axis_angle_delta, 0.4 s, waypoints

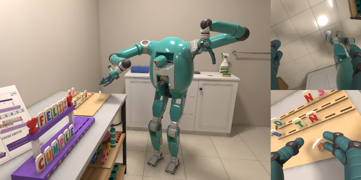R 556 -293 136, 43 -63 -65, -90 -27 -33, 36, tips 0 -32 146, 12 21 147, -12 21 147. L 272 354 325, 0 0 -100, 0 -100 0, 126, tips 0 75 145, 12 -74 147, -12 -74 147. Base. Camera 1597 694 488, -80 -53 -27, -55 83 0

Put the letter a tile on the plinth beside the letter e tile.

right position: 1.1 -0.5 0.3; rotation: 0.79 0.21 -0.57 25.2; gripper: 2.0; thumb: 0.0 1.3 -0.2; index: 0.0 -0.6 -0.1; middle: 0.0 -0.6 -0.1
left position: 0.0 0.0 0.0
base: 0.0 0.0 0.0
